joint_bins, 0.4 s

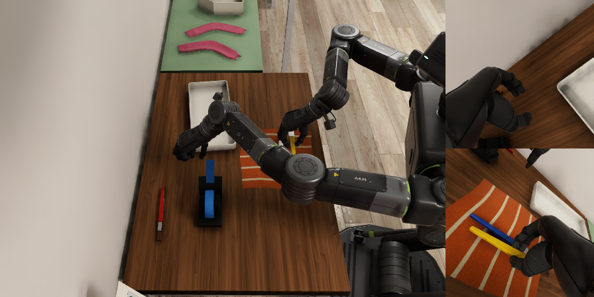R joints 95 40 -87 131 51 -85 80, 436 -82 46, 0 0 -100, 98 21 0, 12, tips 16 31 124, 24 57 125, 6 59 125, -10 43 56, -22 42 51. L joints 101 6 -92 47 62 -70 61, 731 61 63, -1 0 -100, -97 -25 1, 38, tips 15 -20 124, 24 -73 125, 7 -74 125, -10 -41 66, -22 -39 60. Torso joints 181. Base. Camera 407 909 1078, 17 -65 -74, -97 -24 -1

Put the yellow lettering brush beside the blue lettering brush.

116 114 119 124 108 126 139 0 127 124 129 128 130 128 128 129 128 128 128 128 128 128 128 121 136 142 81 136 150 75 101 128 128 128 128 128 128 128 128 128 128 128 128 128 128 128 128 128 128 128
